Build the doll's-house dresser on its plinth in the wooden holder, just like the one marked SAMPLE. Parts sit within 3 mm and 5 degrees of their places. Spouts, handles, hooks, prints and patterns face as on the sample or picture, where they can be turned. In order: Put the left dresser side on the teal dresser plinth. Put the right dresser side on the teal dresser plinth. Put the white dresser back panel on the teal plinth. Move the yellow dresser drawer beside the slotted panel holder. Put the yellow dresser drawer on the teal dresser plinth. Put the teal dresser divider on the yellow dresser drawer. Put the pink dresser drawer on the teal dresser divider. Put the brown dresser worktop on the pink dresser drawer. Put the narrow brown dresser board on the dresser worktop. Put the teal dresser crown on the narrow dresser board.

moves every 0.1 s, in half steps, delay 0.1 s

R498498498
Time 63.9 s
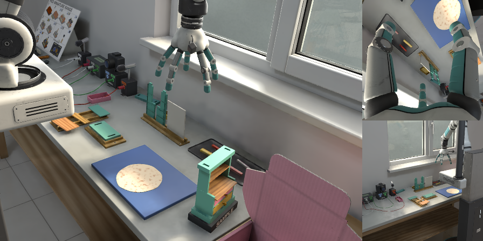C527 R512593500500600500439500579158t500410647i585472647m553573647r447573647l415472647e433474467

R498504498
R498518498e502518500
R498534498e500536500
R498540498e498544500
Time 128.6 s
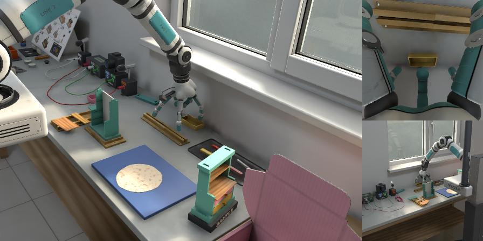C527 R515653560515598515516483597128t500383628i610464630m545562648r513483594l439480647e448525498

Rt500527517i484505511m496495499
Rt500525515i483505510m496495499
Rt500529512i483506509m497495499
Rt500532508i482506508m496495499
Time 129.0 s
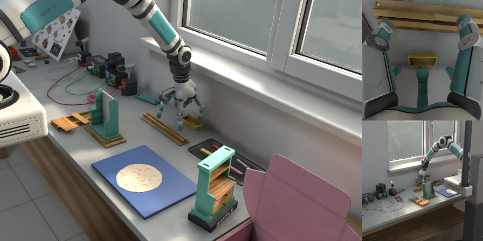C527 R515653560515598515516483597105t500409646i593470642m541556648r513483594l439480647e448525498

Rt500535505i482506506m497496499
Rt500535500i481506505
Rt500533497i481506504
Rt500528496i481506502
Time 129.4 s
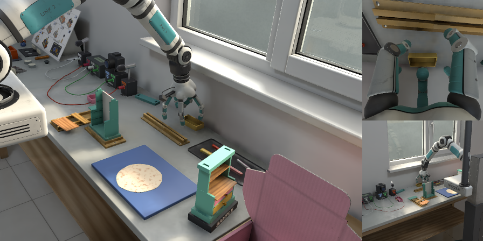C527 R515653560515598515516483597069t500458651i568478651m537551647r513483594l439480647e448525498

Rt500523495i481506501
Ri481506500
Ri482506499
Ri496501498
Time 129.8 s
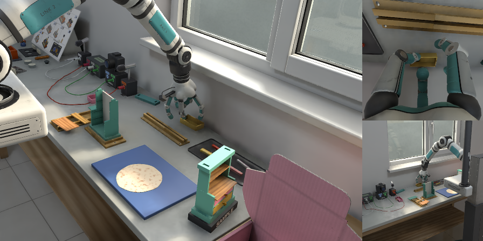C527 R515653560515598515516483597054t500480647i548484652m537551647r513483594l439480647e448525498

Rt500501500i485505498
Ri487504499
hold
Ri488504498
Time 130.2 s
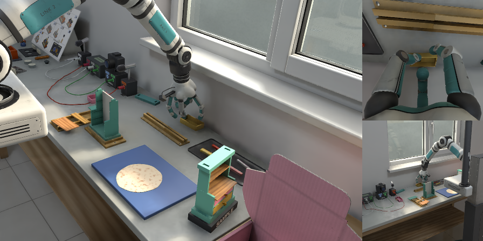C527 R515653560515598515516483597053t500482646i533489650m537551647r513483594l439480647e448525498

Ri487504497
Ri488504497
hold
hold
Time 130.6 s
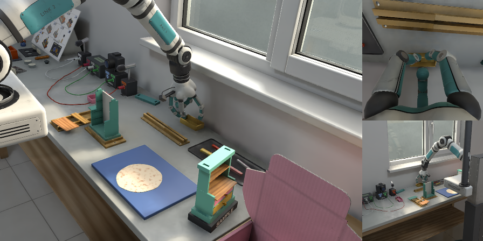C527 R515653560515598515516483597053t500482646i520494647m537551647r513483594l439480647e448525498

hold
R500506498
R502516500
R506530502
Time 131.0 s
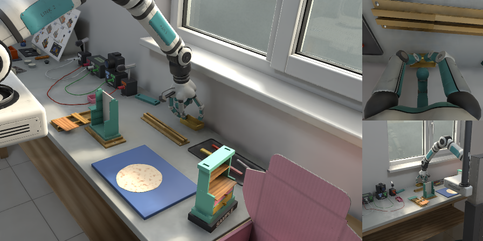C527 R515655561515598514516483597053t500482646i517494647m537551647r513483594l439480647e449527499

R508540505
R506542504
R504534504
R502522500
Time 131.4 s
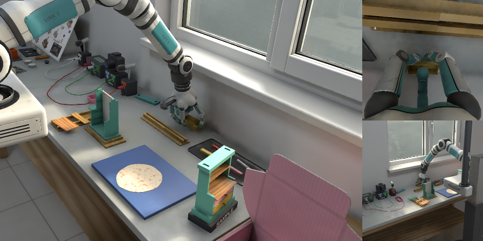C527 R516664562515598514516483597053t500482646i517494647m537551647r513483594l439480647e451534501

R502510498
hold
hold
hold
Rm491487500l516505500
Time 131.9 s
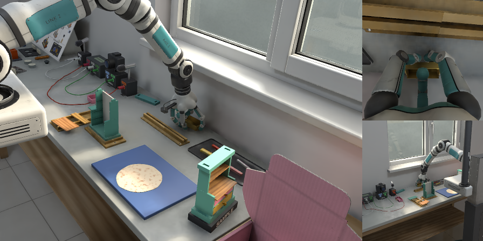C527 R517666562515598515516483597053t500482646i517494647m537551647r513483594l439480647e452535501

hold
Rm491488500l516505500
Rm491489499l515506499
Rm490489499l516507498
hold
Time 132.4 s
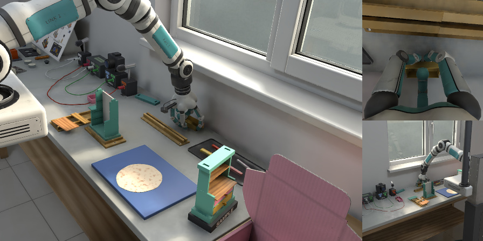C527 R517665562515598515516483597047t500482646i517494647m534543647r513483594l450482648e452535501

Rm489489498l514507497
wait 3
R498490498
R496480496
R492462493
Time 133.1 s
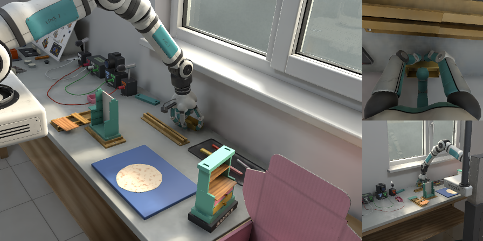C527 R516664562515598515516483597047t500482646i517494647m534543648r513483594l451481648e451534501

R486448493500502500500
R470444502500512502500
R453446515498524504500
R432456529498538504500
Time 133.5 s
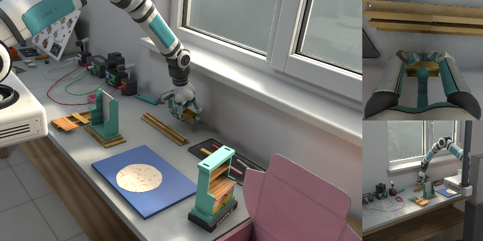C527 R513655562515598514520483597047t500482646i517494647m534543648r513483594l451481648e448526500

R415468540498548504500
R404476549498556504500
R398482553498560502500
R396494553500560500500
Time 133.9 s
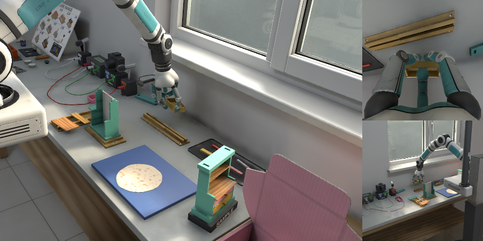C527 R495648571516598507552486584047t500482646i517494647m534543648r513483594l451481648e437520504

R398506553500562500500
R400518553500562500500
R402526551500560498500
R408532548500556496500
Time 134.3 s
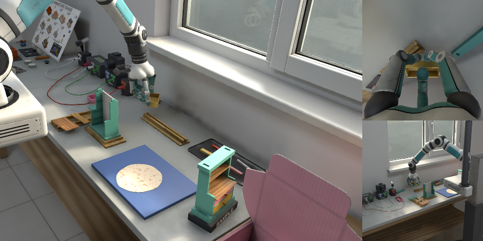C527 R472649583518598498584486552047t500482646i517494647m534543648r513483594l451481648e426523513

R421536541500548496500
R442540528500536498500
R463540517502524498500
R481536509502512500500
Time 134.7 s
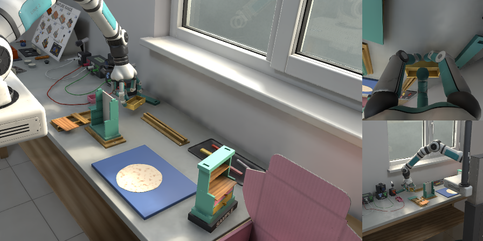C527 R455658592519598490597483518047t500482646i517494647m534543648r513483594l451481648e418532522

R494528502
R500518496
R500508498
hold
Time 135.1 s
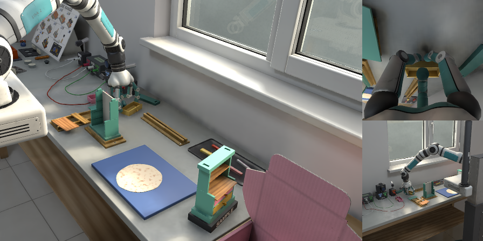C527 R453665593518598490598483513047t500482646i517494647m534543648r513483594l451481648e417538525

hold
hold
Rm507509500l487496500
Rm511515499l482494499
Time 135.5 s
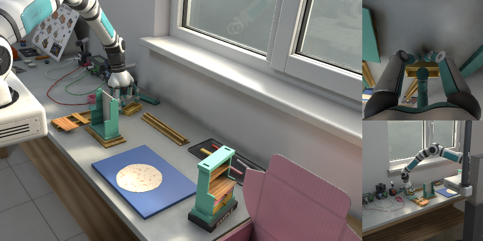C527 R452665593518598490598483513047t500482646i517494647m534543648r513483594l451481648e417538525

Rm511515499l482494499
Rm505508498l490497499
Rm498500499l500502499
Rm495497500l504503500
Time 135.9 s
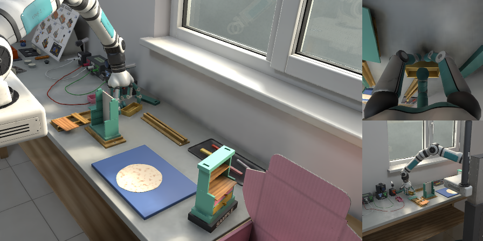C527 R452665593518598490598483513059t500482646i517494647m544557647r513483594l433476647e417538525

Rm496497500l504503500
Rm497498500
hold
hold
R500488496
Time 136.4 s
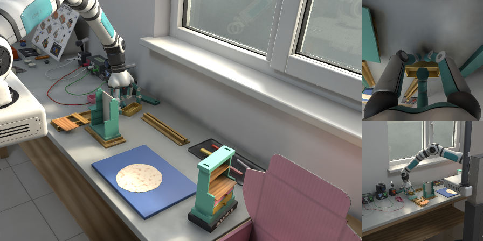C527 R452665593518598490598483513055t500482646i517494647m539553646r513483594l437479647e417538525

R500478496500496500500
R502470496498486502500
R502466496496472504500
R506466494493452508500
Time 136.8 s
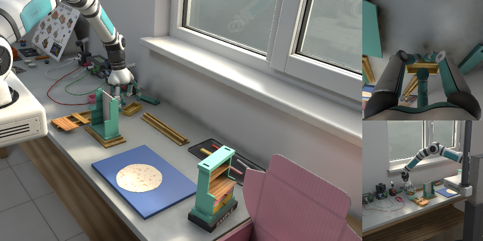C527 R453661593518598490597484518055t500482646i517494647m539553646r513483594l437479647e417535524

R509470493491436509500
R509478493489426511500
R509484491489420511500
R511486491491416511500
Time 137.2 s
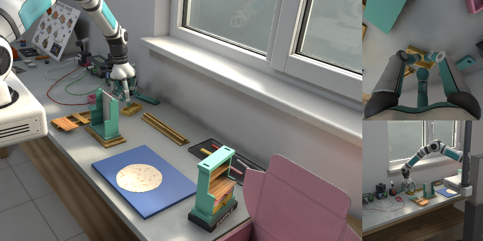C527 R454655592515599492575494566055t500482646i517494647m539553646r513483594l437479647e418530521

R511486491491416511500
R513488491491416509500
R513492491493414510500
R513494491493414510500
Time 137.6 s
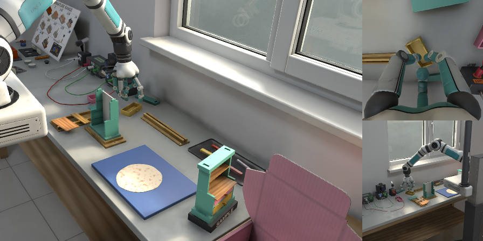C527 R457653591512599494528503596055t500482646i517494647m539553646r513483594l437479647e420528519

R515496489495416510500
R515498489495416510500
R515498489495414508500
R515496489497414508500
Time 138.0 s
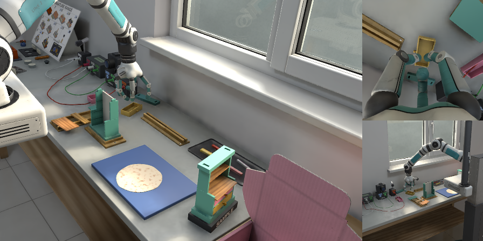C527 R460653589508600496463507593055t500482646i517494647m539553646r513483594l437479647e423527518

R513496489499414508500
R513496489500414506500
R515498489500416506500
R515500489500420506500
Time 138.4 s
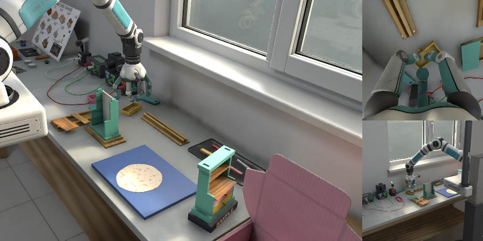C527 R463653587504600498414504550055t500482646i517494647m539553646r513483594l437479647e425526516

R513504489500426504500
R509510491502442504500
R506516494502460502500
R504516496502478500500
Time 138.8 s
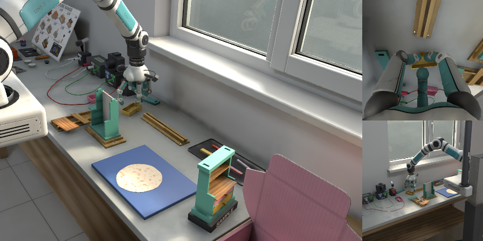C527 R466654586500600500400500498055t500482646i517494647m539553646r513483594l437479647e428527515

R500512498500490500500
R500506498
hold
hold
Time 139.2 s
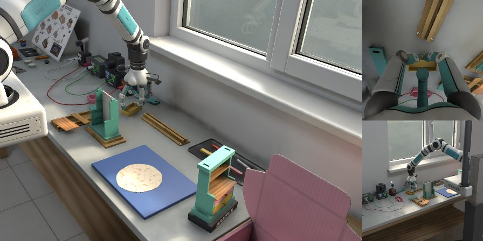C527 R466657586500600500401500487055t500482646i517494647m539553646r513483594l437479647e429530516

hold
Rt500487499i508498499
Rt500481502i509497501
Rt500470506i518494506
Rt500470504i518494505
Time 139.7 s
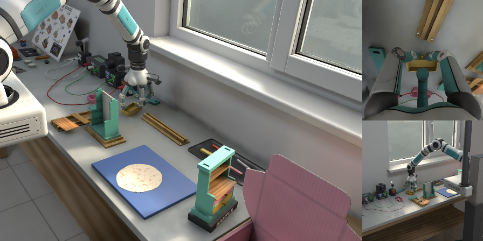C527 R466657586500600500401500487062t500471647i522493646m539553646r513483594l437479647e429530516

Rt500470500i518494504
Rt500469497i519494502
Rt500470494i519494501
Rt500470491i519494500
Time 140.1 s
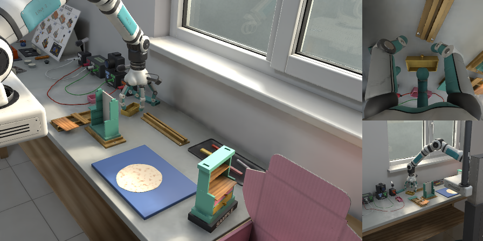C527 R466657586500600500401500488088t500432650i544486652m539553646r513483594l437479647e429530516

Rt500471487i519494498
Rt500477488i519494497
Rt500484491i519494496
Rt500490494i518494495
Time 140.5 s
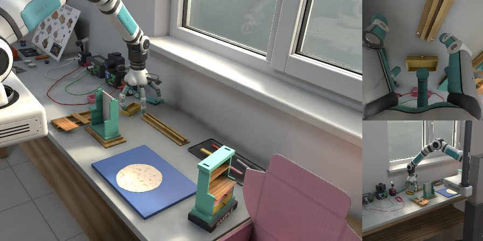C527 R466657586500600500401500488112t500395637i567478651m539553646r513483594l437479647e429530516

Rt500508507i511496496
Rt500500502i518494492
Rt500490492i518494491
Rt500485487i517494490
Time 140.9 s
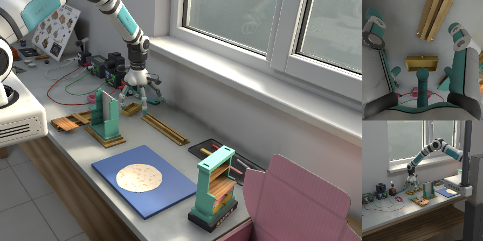C527 R466657586500600500401500488116t500390636i590471644m539553646r513483594l437479647e429530516

Rt500490491i514495490
Ri513496490
hold
hold
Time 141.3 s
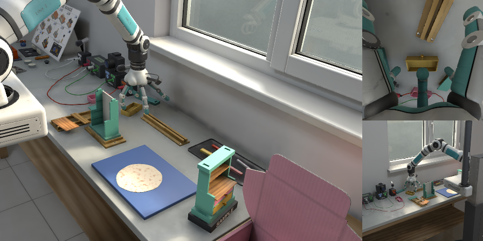C527 R466657586500600500401500488124t500377625i606465634m539553646r513483594l437479647e429530516

Rt500501500
hold
hold
R500508496t500497497
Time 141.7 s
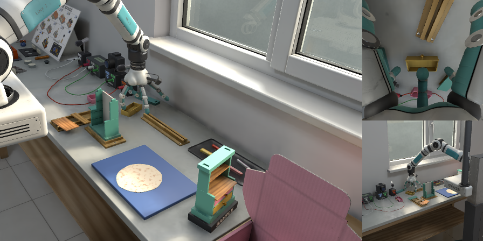C527 R466657586500600500401500488122t500380627i611464630m539553646r513483594l437479647e429530516

R500518496
R502530498
R502534498
R500526498
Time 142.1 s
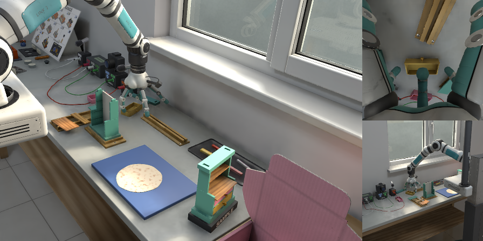C527 R467663586500600500401500487123t500380627i611464630m539553646r513483594l437479647e430534518

R500512498
R498504498
hold
R500498498
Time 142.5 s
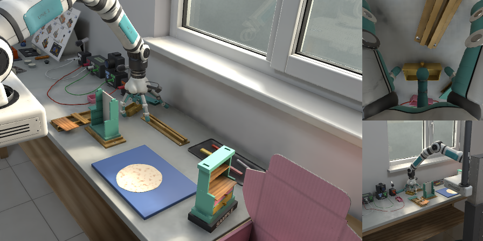C527 R467666586500600500401500488123t500380627i611464630m539553646r513483594l437479647e430535518

hold
Rm494491500l510504500
Rm490487500l517506500
Rm491487500l516505500
Rm492489500l514504500
